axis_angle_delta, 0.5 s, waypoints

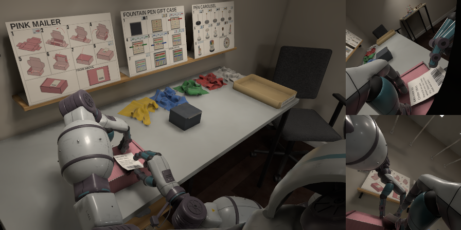R 644 49 111, 90 -3 -43, 41 -27 87, 13, tips 21 33 154, 23 80 155, 9 54 93. L 772 43 92, 0 -4 -100, 9 100 -4, 26, tips 22 -34 154, 30 -81 155, 6 -81 154. Base. Camera 109 525 763, 55 -65 -52, -72 -69 10

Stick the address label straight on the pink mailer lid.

right position: -0.1 0.1 -0.5; rotation: 0.05 1.00 0.05 0.1; gripper: 0.8; thumb: 0.0 0.2 0.0; index: 0.1 -0.7 0.0; middle: 0.0 0.0 -0.1
left position: 2.0 2.6 3.1; rotation: -0.70 -0.71 -0.02 5.1; gripper: 2.5; thumb: -0.1 -0.1 -0.1; index: 0.0 0.0 0.0; middle: 0.0 0.1 -0.1
base: 0.0 0.0 0.0
